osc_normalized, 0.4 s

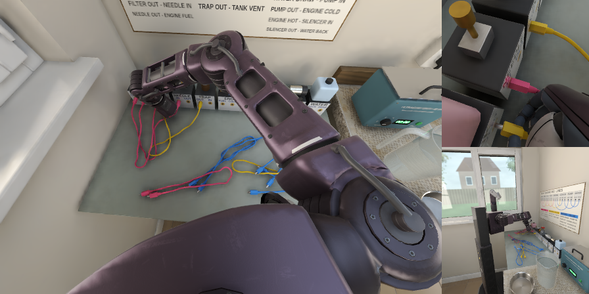R 607 43 27, 66 31 -69, -38 -66 -65, 1, tips 13 30 89, 15 49 91, 5 38 53, -8 36 47, -18 35 43. Base. Head -19 62. Camera 112 -22 517, 44 -16 -88, -33 -94 0

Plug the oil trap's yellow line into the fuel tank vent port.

[0.017, -0.010, 0.022, 0.008, 0.017, -0.013, 1.00, 0.000, 0.000, 0.000, 0.000, 0.000, 0.000, 0.000, 0.000, 0.000, 0.000, 0.000, 0.000, 0.000, 0.000, 0.000, 0.000, 0.000, 0.000, 0.000, 0.000]
